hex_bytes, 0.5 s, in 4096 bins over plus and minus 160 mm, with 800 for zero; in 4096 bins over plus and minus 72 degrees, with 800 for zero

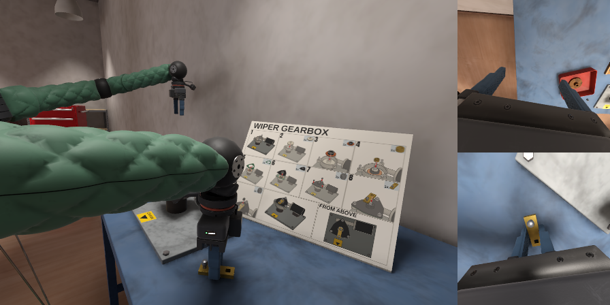R -15 309 373, 0 100 0, 14 0 99, 21. L -259 59 1185, 0 100 0, 44 0 -90, 110. Camera 1183, 1 22 98, 100 -3 0

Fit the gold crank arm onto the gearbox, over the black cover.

8D78E25307FD800744E5A800800800800800800000
